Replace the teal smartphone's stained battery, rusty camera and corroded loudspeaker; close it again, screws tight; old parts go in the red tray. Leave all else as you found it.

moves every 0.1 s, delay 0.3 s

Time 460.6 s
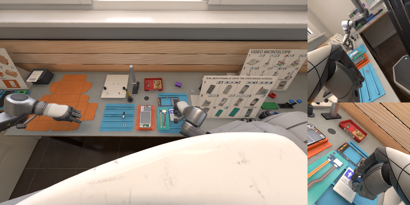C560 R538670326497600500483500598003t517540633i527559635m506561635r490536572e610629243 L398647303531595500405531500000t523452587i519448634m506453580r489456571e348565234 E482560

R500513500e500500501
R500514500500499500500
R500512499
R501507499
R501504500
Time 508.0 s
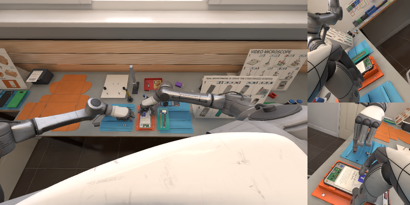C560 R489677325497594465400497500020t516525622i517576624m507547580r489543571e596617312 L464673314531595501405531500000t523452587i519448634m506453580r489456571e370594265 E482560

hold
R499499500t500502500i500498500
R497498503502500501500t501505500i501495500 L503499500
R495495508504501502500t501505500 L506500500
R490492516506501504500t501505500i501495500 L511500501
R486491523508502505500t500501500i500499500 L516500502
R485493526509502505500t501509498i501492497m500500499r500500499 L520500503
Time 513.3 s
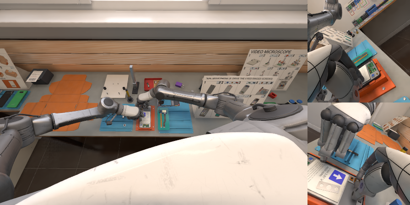C560 R480680340486597483401486503000t518540623i519561624m507547574r489544565e589620312 L478676317531595500405531500000t523452587i519448634m506453580r489456571e379598273 E482560

hold
Rt501510496m500501497r500501498
hold
L500502499
Rt501510496m500501499r500501499 L500505499
L501505499
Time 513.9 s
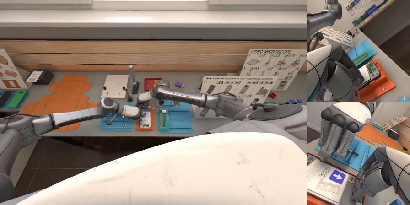C560 R480680340486597483401486502000t518540623i519561624m507548569r489545561e589620312 L478676317531595500405531500000t523452587i519448634m506453580r489456571e379598273 E482560

L500503499
L500504499i499497501
L499506499
hold
hold
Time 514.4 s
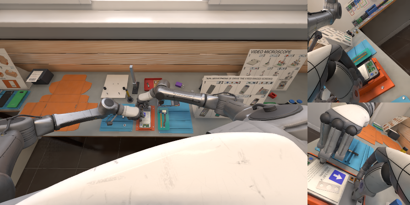C560 R480681340486597483401486502000t518540623i519561624m507549568r489546560e589620313 L478678317531595500405531500000t523452587i519449634m506453580r489456571e380600273 E482560

hold
R500500499 Li500498501
L500507499
R500499499 Li500499500
Li500501499
R500498499
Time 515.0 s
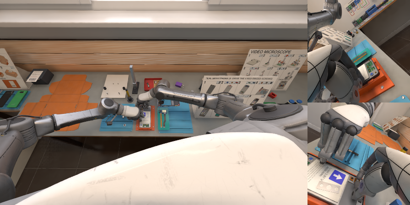C560 R480680340486597483401486502000t518540623i519561624m507549568r489546560e589620313 L478678317531595500405531500000t523452587i519448634m506453580r489456571e380600273 E482560

Rt500508497i501493497 L500508499i500502499
R500497499t500507497i501494497 Li500502500
Rt500506498 L499507499i500501500
R500498499t500507498 Li500503499
Rt500505499i501496499 Li500501499
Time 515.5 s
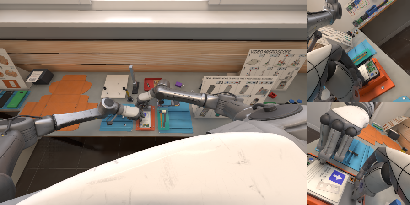C560 R480680340486597483401486502000t518541622i519561624m507549568r489546560e589620313 L478678317531595499405531501000t523452587i519449634m506453580r489456571e380600273 E482560

R500498500t500505498i501495498 Li500502499
Rt500506498i501494498 L499507499
Rt500507498i501493497 L499507499
Rt500507498i501494497 Li500502499
Rt500506498
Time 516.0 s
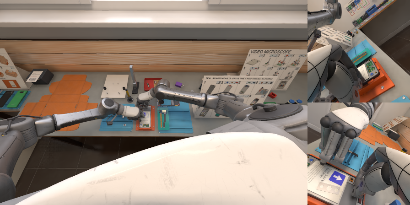C560 R480679340486597482401486502000t519546622i520557623m507549568r489546560e589620313 L478678317531595499405531501000t522453587i519451633m506453580r489456571e380600273 E482560

Rt499500499i500499499m500499503r500499503 Li500499500
Rt499492500i499507500m500499505r500499507 Li500498501
Rt498488501i499511501m499499510r500497510
Rm499499509 Li500499500
Ri499505501r500499504 Li499498500
hold
Rm500500501r500500501 Li500500501
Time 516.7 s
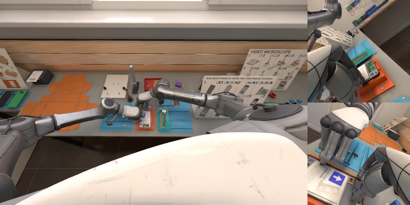C560 R480679340486597482401486502005t517535622i519567623m507547577r489543570e589620313 L478678317531595499405531500000t523452587i519449634m506453580r489456571e380600273 E482560

Li500499501
L499507499i500501500
R500498499
R500496499
R500494499 Li500502499
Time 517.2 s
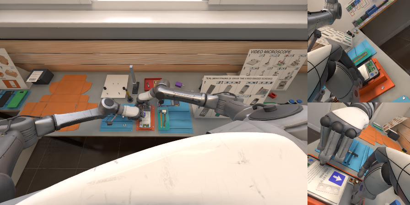C560 R480679340486597482401486502008t517533623i518568624m506546580r489543571e589620313 L478678317531595499405531501000t523452587i519449634m506453580r489456571e380600273 E482560

R500493499
R500493499
R500494499
R499496499
Li500502499
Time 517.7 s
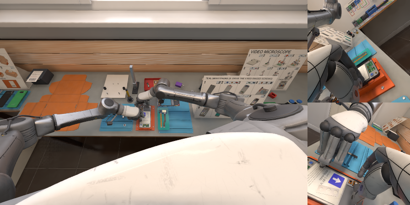C560 R480677340486597483401486502008t517533623i518568624m506546580r489543571e590619313 L478678317531595499405531501000t523452587i519449634m506453580r489456571e380600273 E482560

R500499499 Li500503499
hold
Li501504499
Rt500503500i500498500 Li501506497
R500501499501499500500t500502499i500499499 Li501505498
R500504499501497500500t502509497i502492496m500501498r500500498 Li501504498
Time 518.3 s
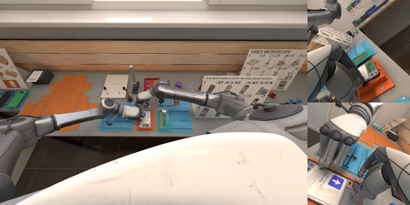C560 R480676340486597483401486502008t517533623i518568624m506546580r489543571e590619314 L478678317531595499405531501000t523452587i519450634m506453580r489456571e380600273 E482560

R499506500500495499500t500502500i500499500m500501500r500501500 Li501507497
R499507500500495499500t501503499i500498499
R499506499500496500500t500497501i499504502m500500502r500500501
R500506499500497500500t500500501i500501500m500500501 Li501508497
Rt501507499i501494498m500500498r500500498
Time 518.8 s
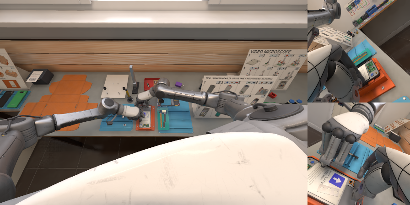C560 R480678340487598482401487497001t518539621i519565623m507547579r489544571e588618316 L478678317531595499405531501000t523452587i519450634m506453580r489456571e380600273 E482560

R500502499t503513495i502487494m500500496r500500497
Rt499497500i499500501m500500499r500500499 Li501506497
Rm500500502r500500502
hold
Rt499496502m500500502 L498507499i500502499
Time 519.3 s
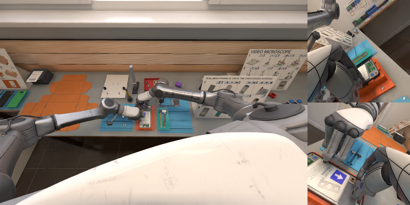C560 R480680340488598482401487494000t519546619i520559620m507547577r489544569e588618316 L478678317531595499405531500000t522452587i519451633m506453580r489456571e380600273 E482560

hold
Li500501499
R500501500 Li500501499
Li500501500
Li500500499
Li500503499
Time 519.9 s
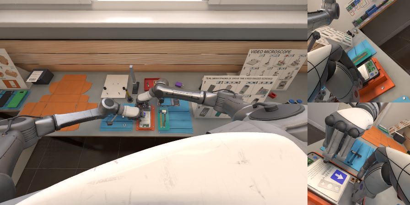C560 R480680340488598482401487494003t517537623i518565623m507547580r489544571e588618316 L478678317531595500405531501000t522453587i519451633m506453580r489456571e380600273 E482560

Li500502499
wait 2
Li501503499
R500501499t500500499
hold
R500501499 Li500501500
hold
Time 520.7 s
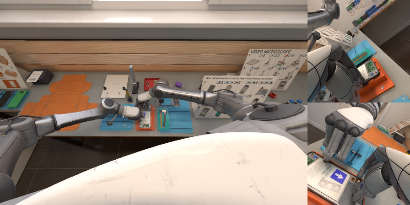C560 R480681340488598482401487494003t517537622i519565623m507547580r489544571e588618316 L478678317531595500405531500000t522453587i519451634m506453580r489456571e380600273 E482560

R500501500t500500501
Rt500501500 Li499500500
Rt501505499i501496498m500500498r500500498
Rt501509497i502491496m500500496r500500497
Rt500507498r500500497 Li499500500
R500501499t500507498i501492497m500500497r500500497
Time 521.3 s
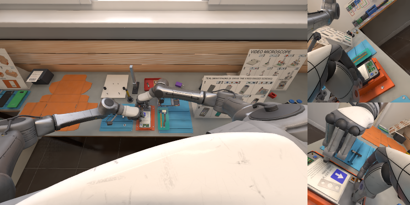C560 R480681340488598482401487494001t518539621i519564623m507547580r489544571e588618316 L478678317531595499405531501000t523452587i519450634m506453580r489456571e380600273 E482560

Rt501507498m500500497r500500497 Li499499500
R500502499t501507498m500500497r500500497
Rt500507498i501493497m500500497r500500497
Rt500507498m500500497r500501497 Li499498501
hold
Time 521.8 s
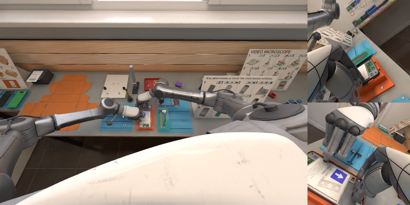C560 R480681340488598482401487494000t518539621i519563623m507547574r489544566e588618316 L478678317531595499405531501000t523452587i519450634m506453580r489456571e380600273 E482560

Rt500507498m500500497r500501497
hold
Li499498501
R500501499t500507498m500501498r500501499
L500508499i499497501
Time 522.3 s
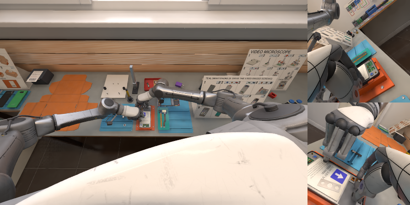C560 R480681340488598482401487494000t518539621i519563623m507547570r489545561e587618316 L478678317531595499405531501000t522452587i519450634m506453580r489456571e380600273 E482560

hold
L500507499
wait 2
Rt501510496i502490495 Li499497501
R500500500t501511496
Rt501511496i502489495
Rt501511497m500501500
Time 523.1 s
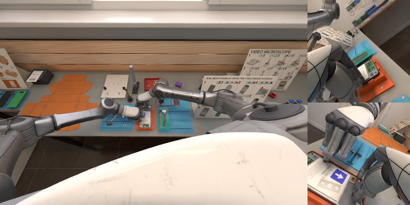C560 R480681340488598482401487494001t518539621i519563623m507548568r489546560e588618316 L478678317531595499405531501000t523452587i519449634m506453580r489456571e380600273 E482560

R500499499 Li499496501
Rt501511496
hold
Rt501507497i501494497r500501499 Li499495502
Rt500504498i500496498 L500507499
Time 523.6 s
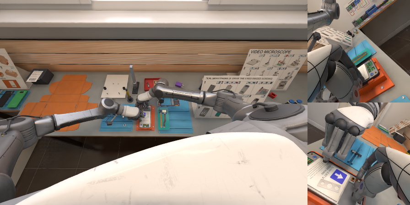C560 R480681340488598482401487494001t518539622i519563623m507549568r489546560e588618316 L478678317531595499405531501000t523452587i519449634m506453580r489456571e380600273 E482560

hold
Li499496501
Rt501505498r500500501 Li499496501
R501499500 Li499495502
R501497500 Li498494502
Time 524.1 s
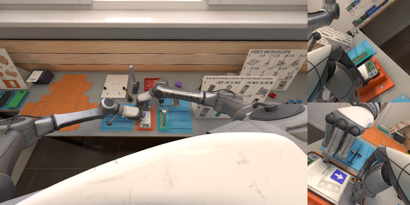C560 R480681340488598482401487494001t518538622i519563623m507549568r489547560e588618316 L478678317531595499405531501000t523452587i519448634m506453580r489456571e380600273 E482560

R500496500 Li499495502
R500494499 Li499496501
R500492499 Li499497501
R501492500 Li499496501
R500493500 Li499496501
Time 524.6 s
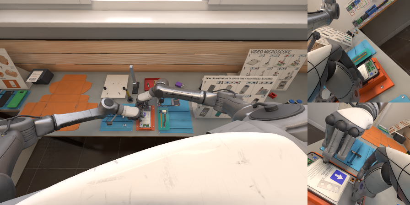C560 R480680340488598482401487494001t518538622i519563623m507549568r489547561e588618316 L478678317531595499405531501000t523452587i518448635m506453580r489456571e380600273 E482560

R500494499 Li499497501
R500495499 Li499495501
hold
R501499500
Li498494502
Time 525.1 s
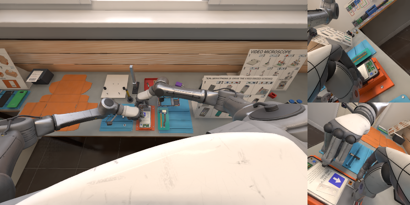C560 R480676340488598482401487494001t518538622i519563623m507549568r489547561e589617317 L478678317531595499405531501000t523452587i519449634m506453580r489456571e380600273 E482560

hold
Rt501505499i501496499
Rt500502499i500498499 Li499495501
Rt500499500i500500499
Ri500501500
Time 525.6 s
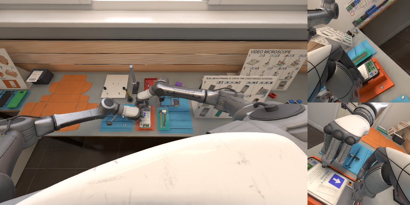C560 R480676340488598482401487494001t518539622i519563623m507549568r489547561e589617317 L478678317531595499405531501000t523452587i519448635m506453580r489456571e380600273 E482560

Rt500499500 Li498493502
Rt500497500i500503501m500499502r500499502 Li498493502
Rt499496500i499504500m500498507r500497506
Ri499503500m500498508r500497507 Li499494502
Rm500499508r500498507
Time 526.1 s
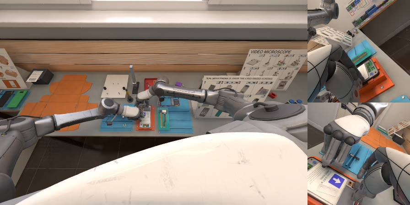C560 R480676340488598482401487494003t517537622i519564623m507549568r489547561e589617317 L478678317531595499405531501000t523452587i519449634m506453580r489456571e380600273 E482560

Rm500500502r500499505 Li499495501
Rm500500502
Rm500500502
Li498491503
R500500499500499501500m500500502 Li499496502
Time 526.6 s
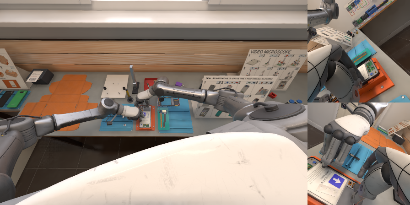C560 R480676340488598482401487494007t517534622i518568623m507547577r489543570e589617317 L478678317531595499405531501000t523452587i518448634m506453580r489456571e380600273 E482560

Rm500501502 Li498491503
Li498494502
Li499496501
Li499498501
hold
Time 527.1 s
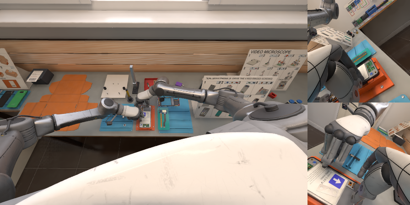C560 R480676340487598482401486493007t517534622i518568623m507547580r489543571e589616317 L478678317531595499405531501000t523452587i518447635m506453580r489456571e380600273 E482560

hold
R501500500500501500500t500503500i500497500
R501502500t500504499i501496498m500500499
R500505500500502500500t500499500i500500501m499500500
R500507500500503500500t500501501i500499501
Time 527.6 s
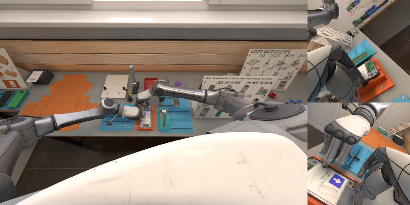C560 R480676340487598482401486493007t517534622i518568623m507547580r489543571e589616317 L478678317531595499405531501000t523452587i519448634m506453580r489456571e380600273 E482560

R501507500500504500500t500507498i501493497m500500499r500500499 L501507499
R501506499t500499501i500499500m500500499r500501500
R500505499500502500500t500499501m500500501r500500501
Ri499503502 L500507499i499497501
R500501500m500500501
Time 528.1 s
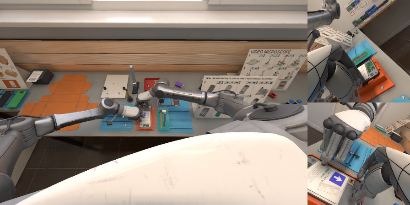C560 R480679340487598482401486498000t518539621i519562622m507547579r489543570e589618315 L478678317531595499405531501000t523452587i519449634m506453580r489456571e380600273 E482560

Rt500501500
hold
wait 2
R501500499
hold
R500501500
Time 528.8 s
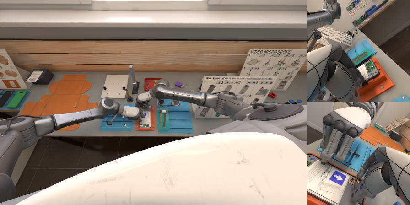C560 R480680340486597482401486499002t517537623i519565624m507547580r489543572e589619314 L478678317531595499405531501000t523452587i519449634m506453580r489456571e380600273 E482560

R500501500
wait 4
R500501499
R500502499t500499500
hold
Rt500499500
hold
Li499496501
Rt500499500
Li499497500
Rt500501501i500498501 Li500499500
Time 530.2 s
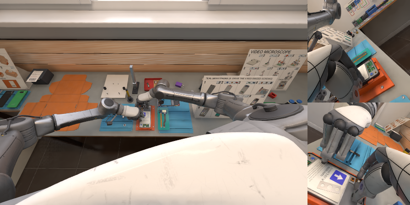C560 R480681340486597482401486499002t517537622i519564623m507547580r489543572e589619314 L478678317531595499405531501000t523452587i519449634m506453580r489456571e380600273 E482560

R501502499t500504501i500496501
Li500501500
Rt500501500i500499500
Rt500503499i501496498m500500499r500500499 Li500502499
Rt500506497i501492496m500500497r500500497 Li500504499
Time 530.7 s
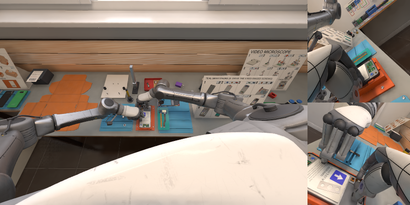C560 R480681340486597483401486499000t518539623i519563624m507547580r489543572e589619314 L478678317531595500405531501000t523452587i519448634m506453580r489456571e380600273 E482560

Rt501508497i502490496m500500496
Rt501509497r500500497 Li501506498
Rt501509497m500500497r500500497 Li501503498
Rt501509497m500500497r500500497
Li501504498
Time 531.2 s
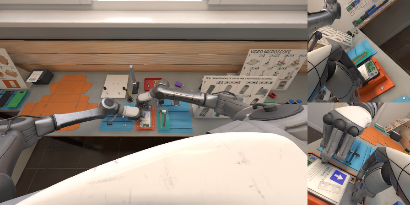C560 R480681340486597482401486499000t518539622i519562624m507547576r489543568e589619314 L478678317531595500405531501000t523452587i519450634m506453580r489456571e380600273 E482560

R500503499t501509497m500500497r500501497
Li501506498
Rt501509497i501491495m500500497r500501497 Li501506498
Li501507497
Rt501509497m500501497r500501498 Li501509496
